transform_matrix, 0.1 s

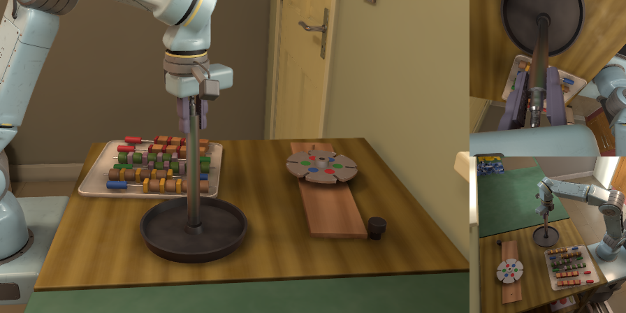R 482 -195 214, 0 0 -100, -85 -53 0, 21. Base. Camera 472 -958 510, 10 90 -42, 99 -11 2
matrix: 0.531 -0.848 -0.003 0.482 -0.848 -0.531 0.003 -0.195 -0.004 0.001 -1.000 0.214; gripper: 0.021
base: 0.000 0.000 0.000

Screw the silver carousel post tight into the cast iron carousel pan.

matrix: 0.538 -0.843 -0.003 0.482 -0.843 -0.538 0.003 -0.194 -0.004 0.001 -1.000 0.215; gripper: 0.035
